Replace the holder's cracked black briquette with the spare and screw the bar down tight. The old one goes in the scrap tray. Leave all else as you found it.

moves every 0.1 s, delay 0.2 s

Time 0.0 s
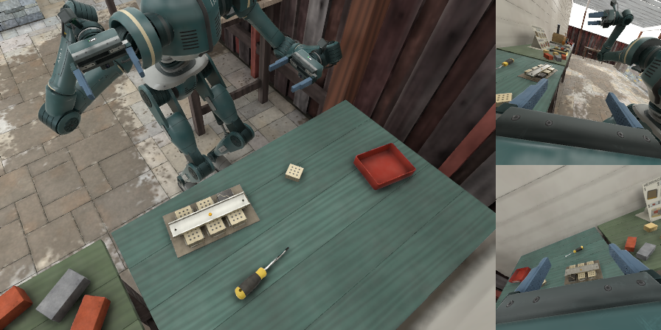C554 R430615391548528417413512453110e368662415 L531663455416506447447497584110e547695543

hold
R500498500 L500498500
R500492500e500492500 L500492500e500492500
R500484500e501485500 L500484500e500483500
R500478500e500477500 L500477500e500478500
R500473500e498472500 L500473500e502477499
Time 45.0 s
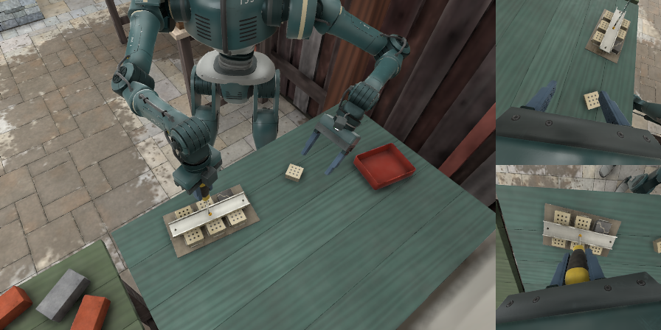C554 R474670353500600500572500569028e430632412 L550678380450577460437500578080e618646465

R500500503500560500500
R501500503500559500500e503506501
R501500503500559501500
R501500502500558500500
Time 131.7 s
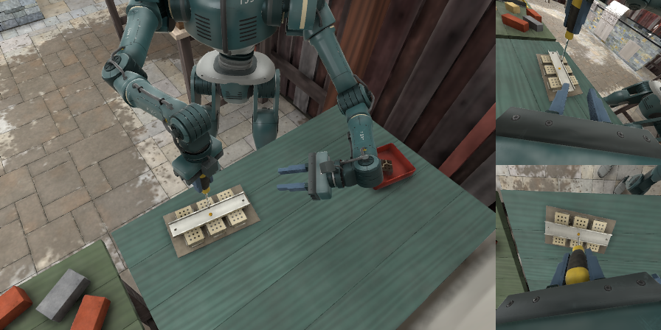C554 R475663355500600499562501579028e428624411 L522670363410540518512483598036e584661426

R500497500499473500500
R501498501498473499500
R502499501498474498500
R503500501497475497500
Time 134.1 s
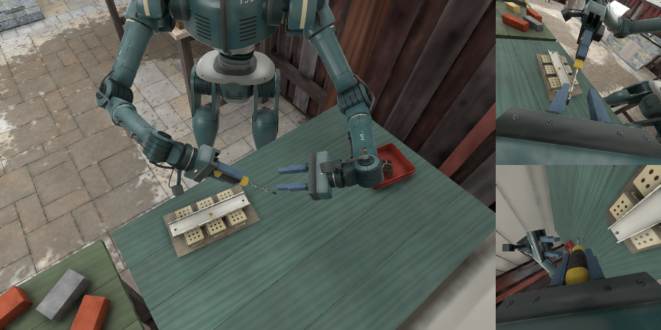C554 R497672365588548492453588509028e407658430 L522670362410540518512483598036e584661426

R502501501498497498500
hold
hold
hold
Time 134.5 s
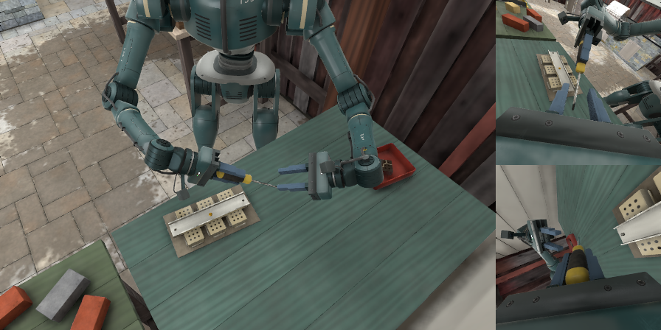C554 R499673366590544496456590502028e409660430 L522670362410540518512483598036e584661426

L494502501500500501500
L487505503
L480508504500499501500
L477510505501499501500
L479513505501499501500
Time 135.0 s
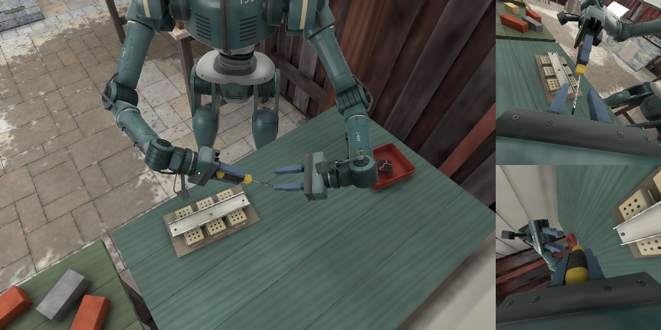C554 R499673366590544496456590503028e409660430 L518671363410539518512483598036e583662426

L485513504
L489513504500500501500
L493512503
L496509502
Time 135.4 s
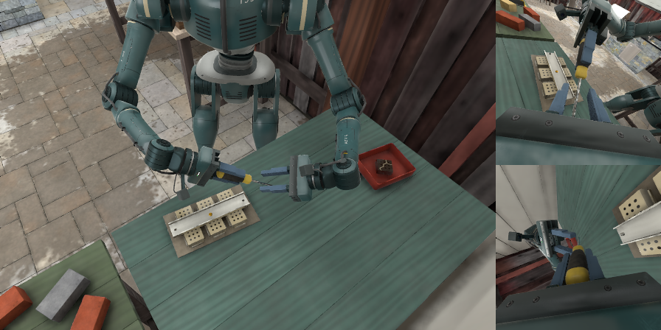C554 R498673366590544496456590503028e409660430 L510677365409537517511482598036e580666428

hold
L499501500
L500501500500500500464
hold
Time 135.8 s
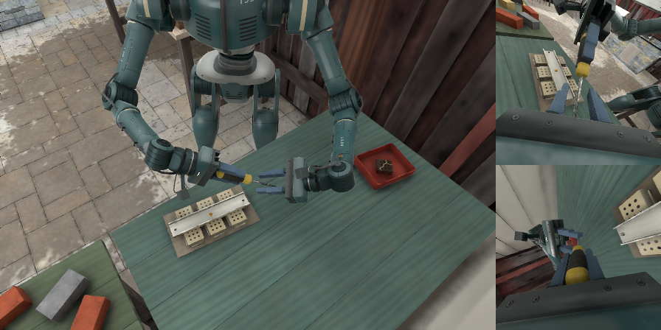C554 R498673366590544496456590503028e409660430 L509679366409537517511482598036e579667429

hold
hold
hold
hold
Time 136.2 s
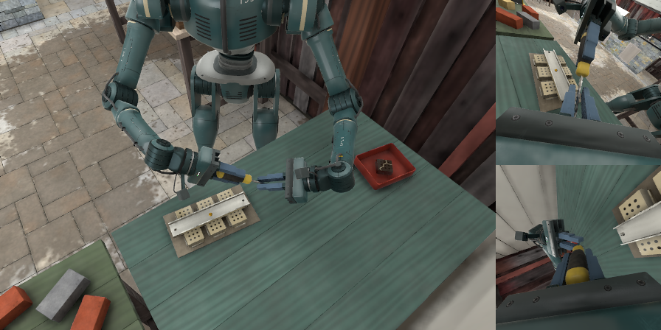C554 R498673366590544496456590503028e409660430 L509680366409537517511482598006e579667429

hold
hold
R500499500500500500525
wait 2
L500499500
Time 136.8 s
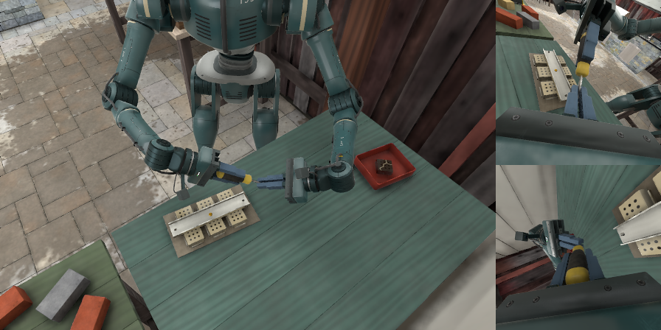C554 R499673366590544496456590503035e409660430 L509680366409537517511482598005e579667429

hold
hold
R495498501
R487494501
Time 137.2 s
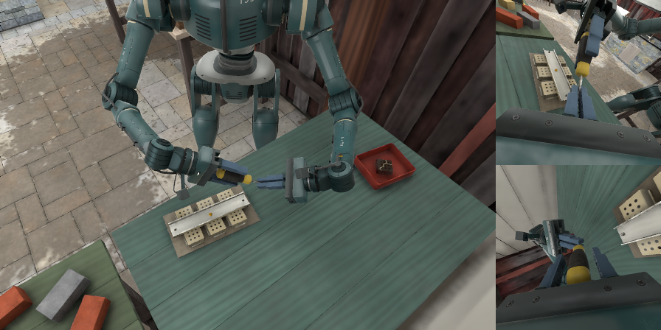C554 R498673366590544496456590503053e409660430 L509680366409537517511482598005e579667429

R477489501
R468485501e477492505
R463482501500500500528e475490506
R462482501e477491507
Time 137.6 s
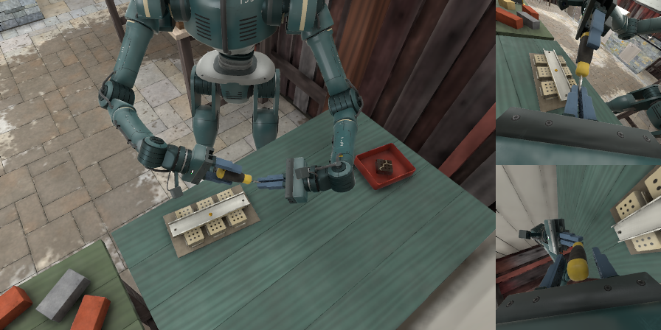C554 R493670366590544496456590503053e405659431 L509680366409537517511482598005e579667429

R462484502e478492509 L501501494499497498500
R460487502e479492510 L502505484499492495500
R464490502e482493509 L503508472500487492500
R472493502 L505511461500481488500
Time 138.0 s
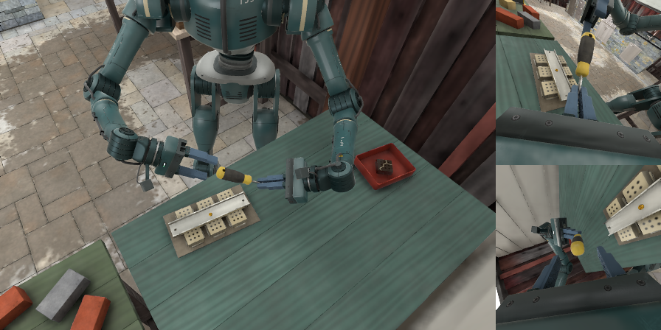C554 R475662367590544495456590503078e393654436 L509680364409539514508483598005e580667428

R483496501 L507512456499478486500
R491498501 L508513454499477486500e495493490
L509513454499477486500e491493488
L509513454499477485500e489491486
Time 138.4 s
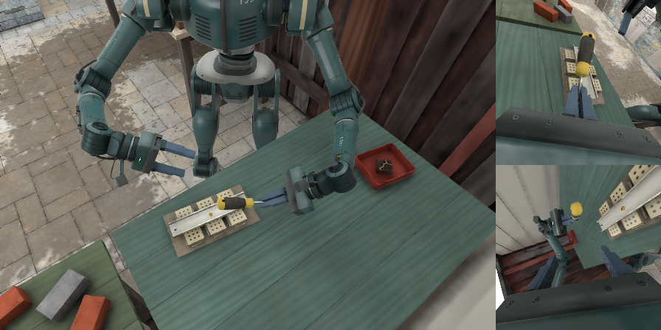C554 R465660368590544495456590503081e389653438 L510684350415553493482484597005e579664426

L510514455499477485500
L510517456499478486500
L508520465499482489500
L505523478499488493500
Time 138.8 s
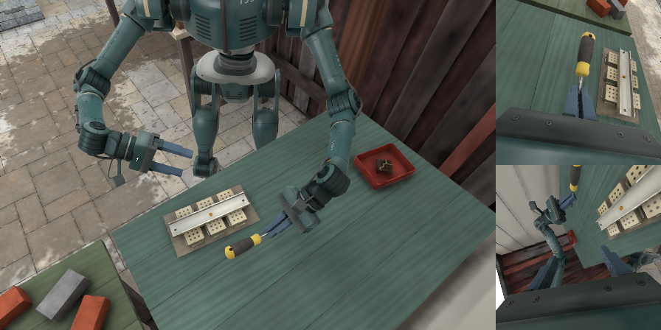C554 R464660368590544496456590503081e388653438 L514690331435569468449492586005e574660420

R500500500 L503525490499494496500
L502526496
L500520500
L500511501
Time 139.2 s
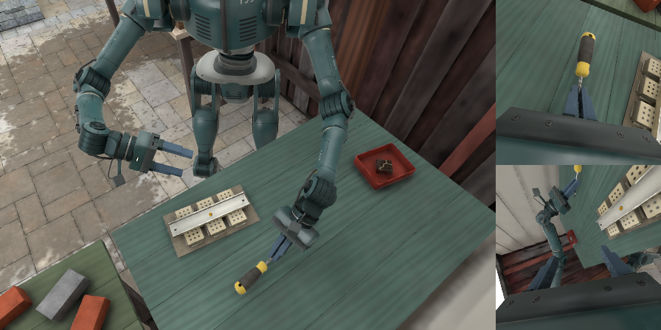C554 R464660368590544496456590503081e388653438 L516699320450575456433500575005e568659416

L500503500
L500501500
hold
hold
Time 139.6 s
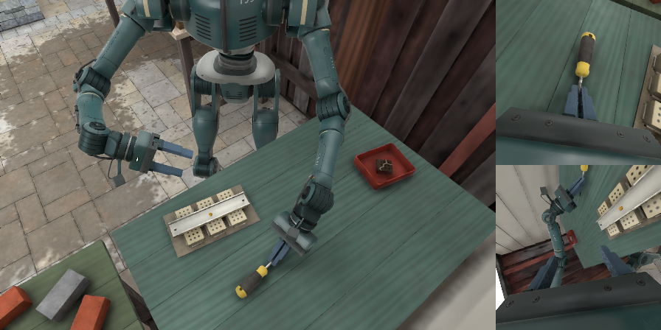C554 R464660368590544496456590503081e388653438 L516705320451575456433500574005e567660416

hold
L500501500
L500503500
L500504500
L500504500
L500504500
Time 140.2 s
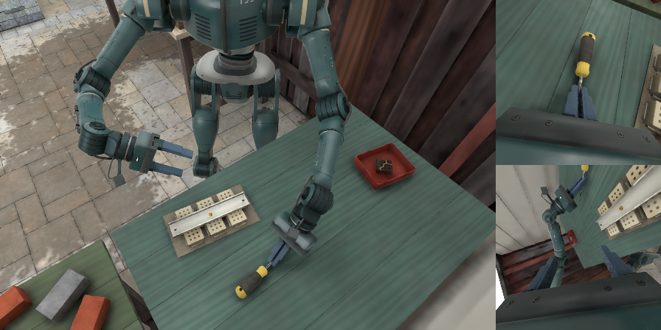C554 R464660368590544496456590503081e388653438 L516706320451575456433500574005e566660416

L500504500
L500503500
L500500500
hold
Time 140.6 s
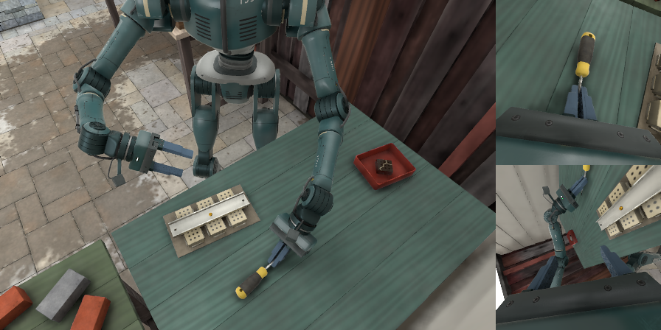C554 R464660368590544496456590503081e388653438 L516707320451575456433500574005e566660416

hold
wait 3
L500500500500500500523
hold
hold
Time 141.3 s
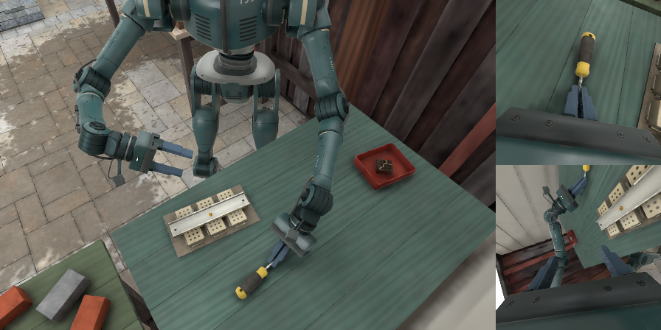C554 R464660368590544496456590503081e388653438 L516707320451575456433500574005e566660416

hold
hold
hold
hold
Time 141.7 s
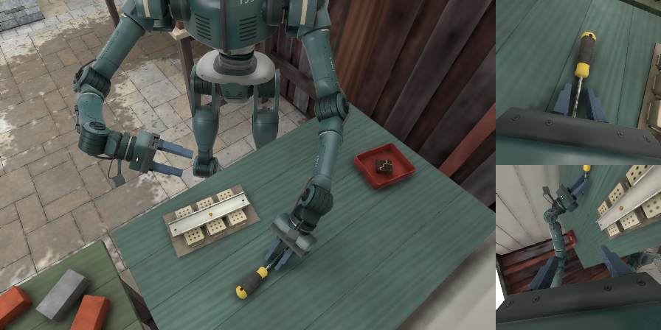C554 R464660368590544496456590503081e388653438 L516707320451575456433500574028e566660416

L500494500
L500485500500500500540
L501475501500500500540
L503467503500500500540
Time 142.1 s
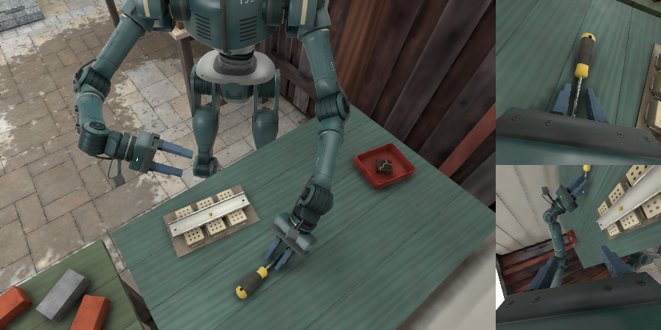C554 R464660368590544496456590503081e388653438 L516705320451575456433500574028e566660416

L507460507500500500533
L511455510
L513452512
L513453513
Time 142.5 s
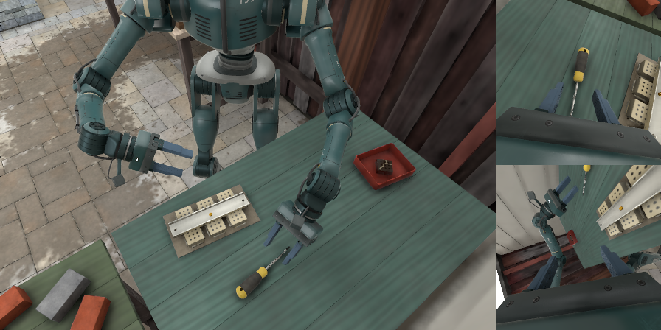C554 R464660368590544496456590503081e388653438 L518691322451575455433500574060e572658416

L511462511
L508471508
L505483504e503497500
L502492502
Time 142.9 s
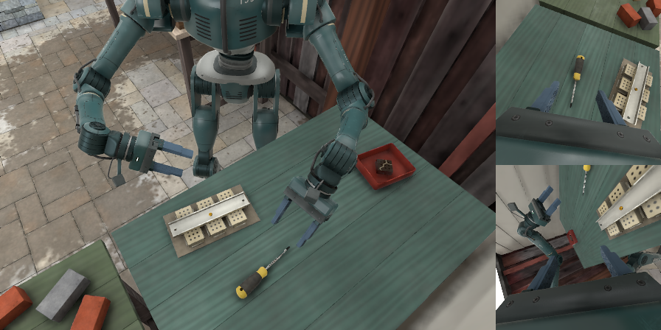C554 R464660368590544496456590503081e388653438 L524671327451575455433500574070e582652417

hold
hold
hold
hold
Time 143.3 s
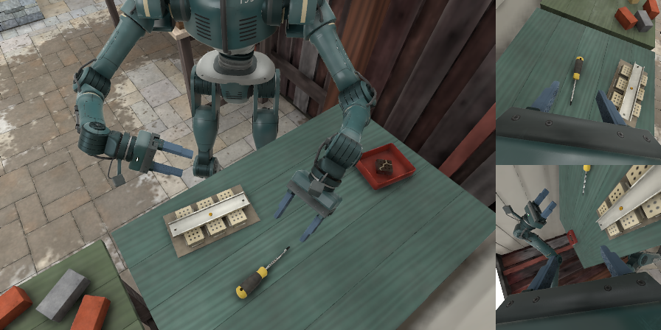C554 R464660368590544496456590503081e388653438 L525669328451575455433500574070e582652417

hold
hold
hold
hold
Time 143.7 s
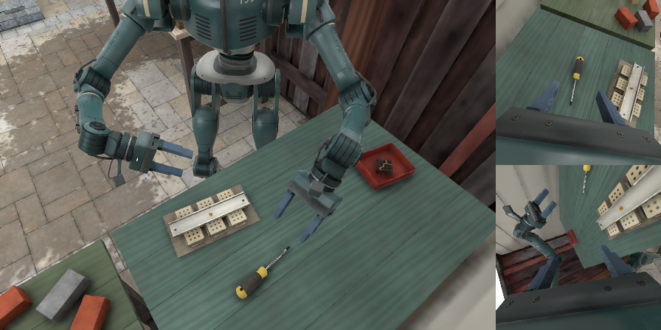C554 R464660368590544496456590503081e388653438 L525669328451575455433500574070e582652417

hold
hold
hold
hold
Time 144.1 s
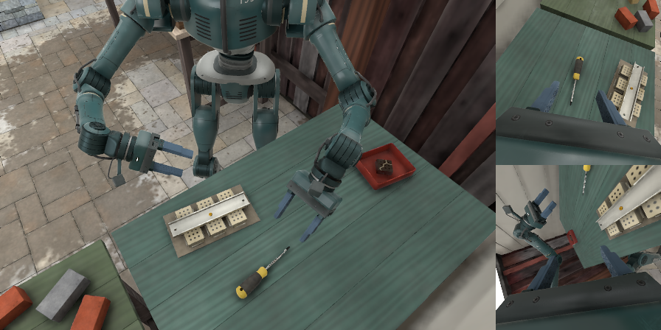C554 R464660368590544496456590503081e388653438 L525669328451575455433500574070e582652417

done
